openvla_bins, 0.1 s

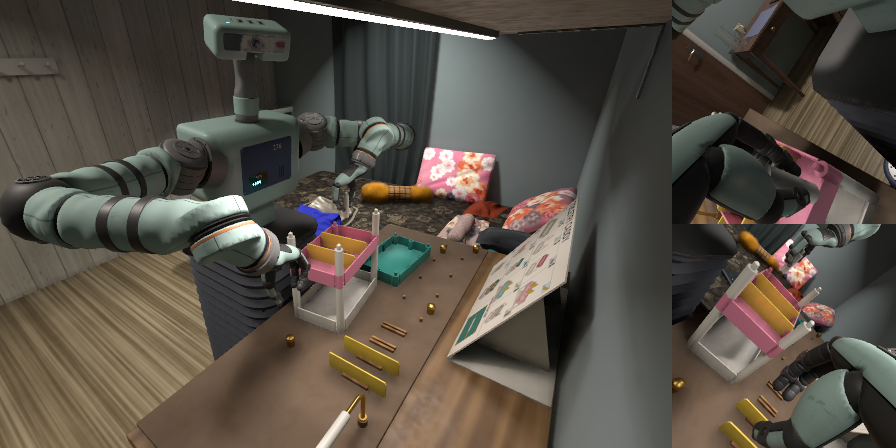R -81 112 547, 7 86 50, 55 -45 70, 30, tips 13 18 104, 18 61 105, 4 61 105. L 24 -50 887, 3 90 44, 81 -28 52, 10, tips 13 -27 104, 17 -48 105, 3 -51 105. Base. Camera 1374, -2 -90 -44

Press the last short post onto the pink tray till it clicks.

128 128 128 128 128 128 97 128 128 128 128 128 128 128 128 128 123 131 128 128 131 130 0 128 128 128 128 128 128 128 128 128 128 128 128
